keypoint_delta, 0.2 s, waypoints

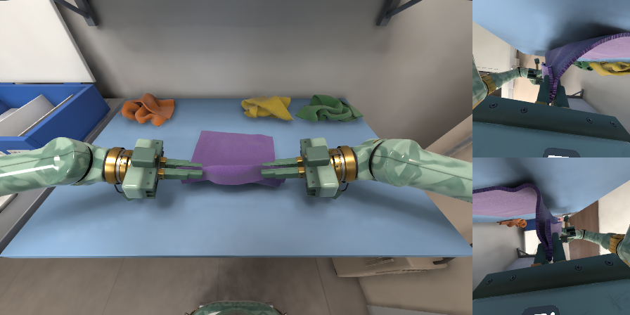R 67 280 199, -94 30 12, -10 8 -99, 7. L -86 279 197, 95 30 13, -11 -8 99, 7. Base. Head 0 50. Camera 1166, 0 77 64, 100 0 0

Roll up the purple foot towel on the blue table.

R503482506502471526495477519 L501482506500472518503475528 B500500500
